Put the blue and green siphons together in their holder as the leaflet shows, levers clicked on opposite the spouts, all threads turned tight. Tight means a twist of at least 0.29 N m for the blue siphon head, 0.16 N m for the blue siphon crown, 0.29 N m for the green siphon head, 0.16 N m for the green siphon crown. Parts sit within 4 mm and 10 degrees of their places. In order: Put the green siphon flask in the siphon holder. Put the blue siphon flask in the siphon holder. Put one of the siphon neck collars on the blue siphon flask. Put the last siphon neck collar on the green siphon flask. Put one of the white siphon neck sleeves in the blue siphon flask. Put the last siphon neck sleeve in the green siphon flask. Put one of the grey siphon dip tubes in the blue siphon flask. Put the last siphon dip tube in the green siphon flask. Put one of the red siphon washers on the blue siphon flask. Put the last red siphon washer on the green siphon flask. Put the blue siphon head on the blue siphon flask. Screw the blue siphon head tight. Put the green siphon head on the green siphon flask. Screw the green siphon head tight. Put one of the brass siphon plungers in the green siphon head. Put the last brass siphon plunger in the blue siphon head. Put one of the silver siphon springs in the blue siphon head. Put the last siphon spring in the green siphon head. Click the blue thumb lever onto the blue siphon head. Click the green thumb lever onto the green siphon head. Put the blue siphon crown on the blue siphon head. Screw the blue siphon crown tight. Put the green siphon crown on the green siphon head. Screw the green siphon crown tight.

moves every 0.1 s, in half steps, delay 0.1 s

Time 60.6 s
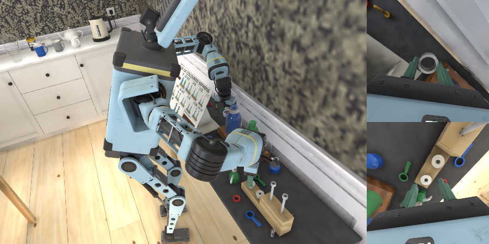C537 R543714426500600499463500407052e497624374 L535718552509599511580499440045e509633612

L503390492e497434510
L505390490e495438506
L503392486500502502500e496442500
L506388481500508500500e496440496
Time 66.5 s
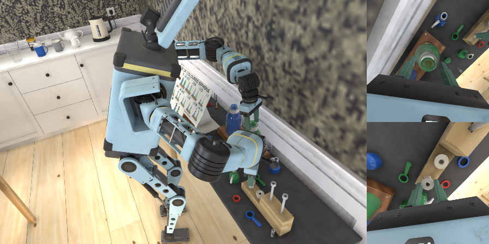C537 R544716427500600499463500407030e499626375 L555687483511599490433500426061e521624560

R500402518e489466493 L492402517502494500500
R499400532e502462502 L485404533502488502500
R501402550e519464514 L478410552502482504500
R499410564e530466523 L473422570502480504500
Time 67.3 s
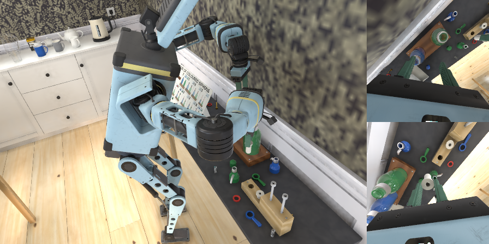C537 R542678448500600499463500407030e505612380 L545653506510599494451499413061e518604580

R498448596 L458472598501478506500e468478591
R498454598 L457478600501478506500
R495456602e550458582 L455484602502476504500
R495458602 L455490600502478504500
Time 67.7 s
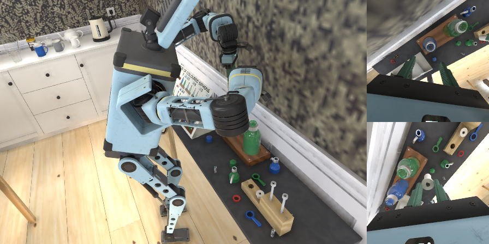C537 R542667469500600499463499407030e516605394 L536647527508600497466499406061e512599600

R495460604 L455498602501478506500
R495466604 L455508600501478506500
R497470606 L458522598501478506500e437516586
R497474606 L458538594501478506500
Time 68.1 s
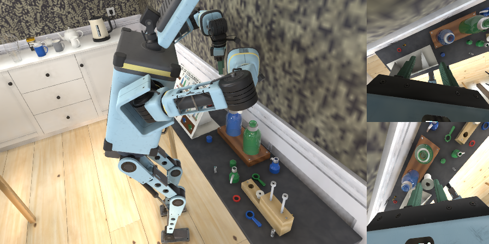C537 R540659492500600499463499407030e525597414 L526647548506600498482499402061e501600620

R497482608 L463556585501478506500
R495496606e515492602 L466574573502478504500
R497520584e512502582 L474588556502478504500
R498542556 L482596538502480504500
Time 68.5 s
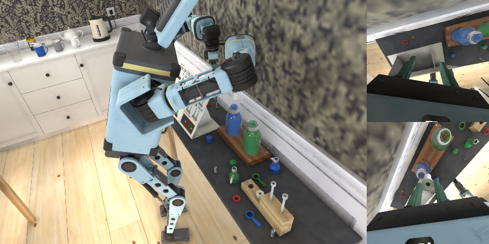C537 R539657515500600499463499407030e530595436 L519661566502600500498500400061e487608635

R499544526 L490592521502486504500e486540517
R501530508 L495578512500490502500e491530509
R500518500 L497556506
R498512498 L498538502
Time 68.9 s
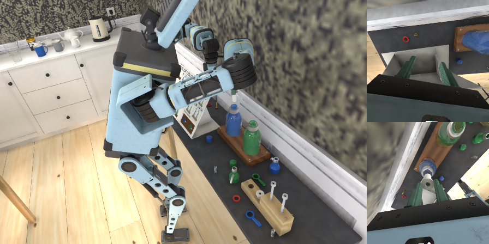C537 R539665520500600499463499407030e531598444 L517679570500600500509500400061e483617639

L500516500
hold
hold
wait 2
R500512504
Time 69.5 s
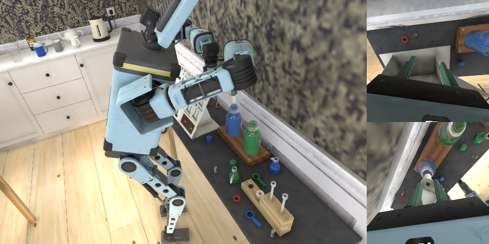C537 R539665520500600499463500407030e532599444 L517683570500600500509500400061e483619639

R499526506
R500532504
R500532502
R498536500
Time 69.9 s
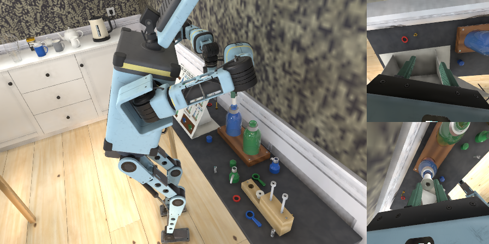C537 R539670520500600499463499407030e532601445 L517683570500600500509500400061e483619639

R498540500
R500544500
R500546500
R500536500e503514508
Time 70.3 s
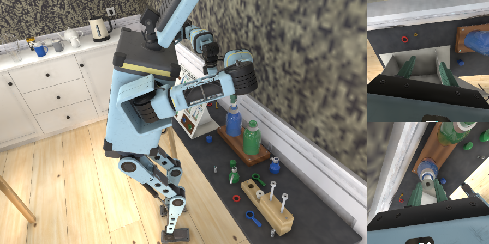C537 R539678520500600499463499407030e533606445 L517682570500600500509500400061e483619639

R500524500
R500510500
hold
hold
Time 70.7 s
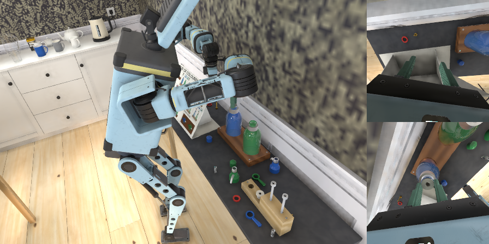C537 R539684520500600499463500407030e534608446 L517682570500600500509500400061e483619639

R500500500500500500516
hold
hold
hold
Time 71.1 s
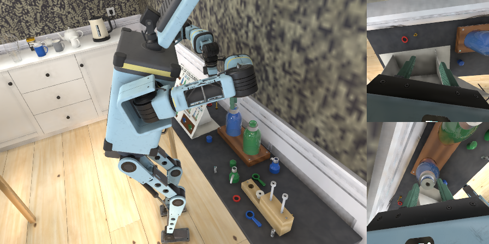C537 R539684520500600499463500407046e534608446 L517682570500600500509500400061e483619639

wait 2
R502486500
R502470496
R503456474500504500500
R503452448500508500506
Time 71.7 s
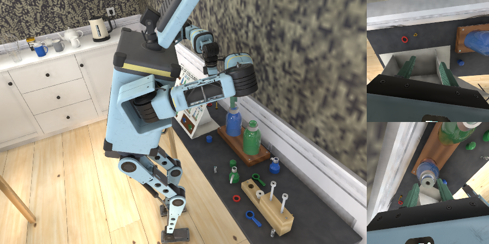C537 R539681520501600499463500407046e534607446 L517682570500600500509500400061e483619639

R506464422498516498500e487470428
R508486404498524498500e483478412
R511502395498530498500e479488407
R511512393496530498500
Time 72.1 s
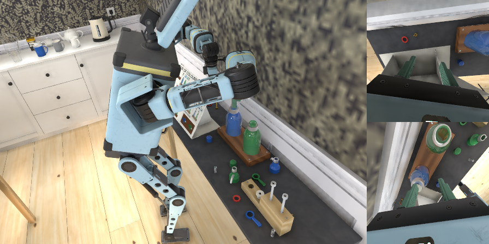C537 R540673505502600499453500412052e531601430 L517682570500600500509500400061e483619639

R509516394496528496500
R509522396496528498500
R509524394496530498500e464508418
R509526394496530498500
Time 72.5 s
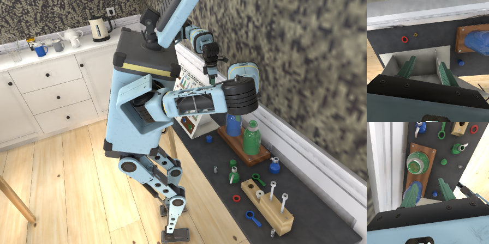C537 R543677482504600497435500424052e525602411 L517682570500600500509500400061e483619639

R509526396496530498500
R509530396496530498500
R509532398496530498500e454520437
R509534396496530498500e450520438
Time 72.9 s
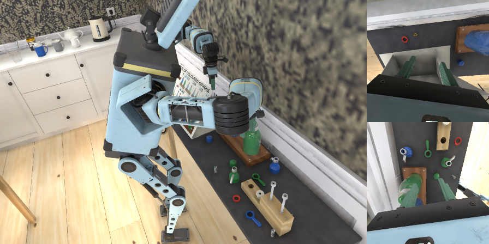C537 R545683460505600494419500441052e516606394 L517682570500600500509500400061e483620639

R509534398496530498500e450524442
R507540396496530500500e451530449
R508540400496528498500e452536455
R508546404494528497500e454540459
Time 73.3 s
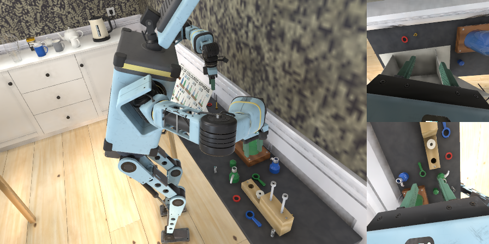C537 R547691438504599490408500461052e505611381 L516683570500600500509500400061e483620639

R506554408494528499500
R507558416496526500500
R503568436498518500500
R502564458498510498500e491532493
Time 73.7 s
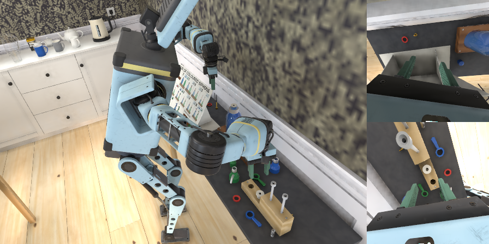C537 R549702418502599487402499480052e497619374 L517683570500600500509500400061e483619639

R500548480
R501532494
R502516502
R500508502
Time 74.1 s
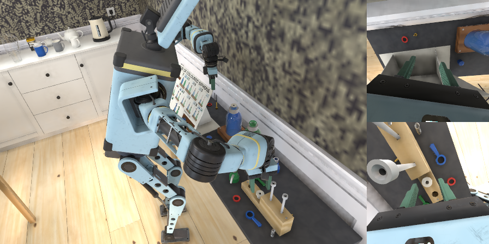C537 R549713412502599486401500485052e496624373 L517682570500600500509500400061e483619639

hold
R500500500
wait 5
R502500500
hold
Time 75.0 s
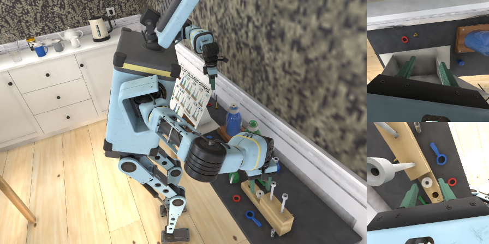C537 R549714412502599486401500485052e497624373 L517682570500600500509500400061e483619639

hold
hold
R504514504
R505526509
R503532508
